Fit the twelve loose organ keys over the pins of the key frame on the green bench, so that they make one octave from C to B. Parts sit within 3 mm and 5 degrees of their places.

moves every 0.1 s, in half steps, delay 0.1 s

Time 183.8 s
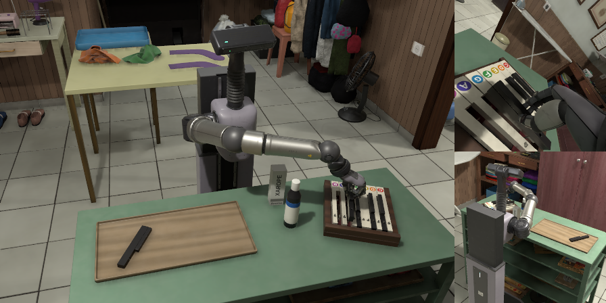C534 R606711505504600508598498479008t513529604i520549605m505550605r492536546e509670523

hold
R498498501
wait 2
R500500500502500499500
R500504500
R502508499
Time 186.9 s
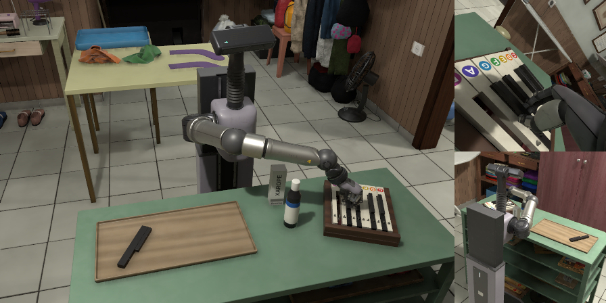C534 R606721505503600501598497480010t512528605i520550606m505550605r492536546e508671522

R488440486500504500500t500497500i500504500m500503500
R471422469500512500500t500497500m500503500
R444420441500532500500i500503500r500499501
R417430416500552500500r500499504e439442493
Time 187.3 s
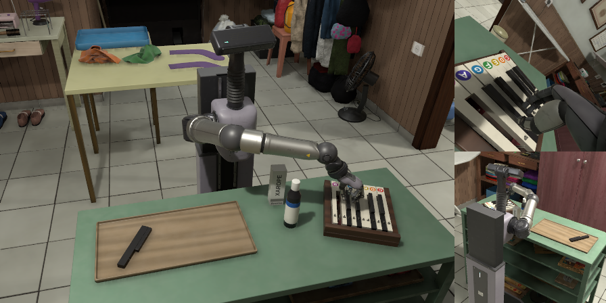C534 R602711501503600501596497473017t512525605i520554606m505554605r492536547e505666522

R396444399498574501500e428432499
R381454395498588501500r500499505e431428509
R370464398500598500500r500499505e436426520
R362472404500604500500e445432526
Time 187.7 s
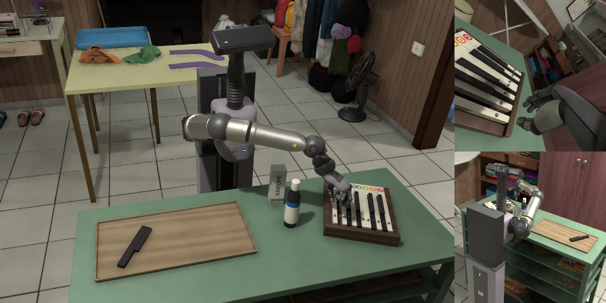C534 R584703484502600499575498434018t512524605i520555606m505554605r492534552e494655523

R355480411500606500500r500500503e452440529
R349488420500606500500e458450527
R344496431500602500500e461458525
R340502438498600501500e463466521
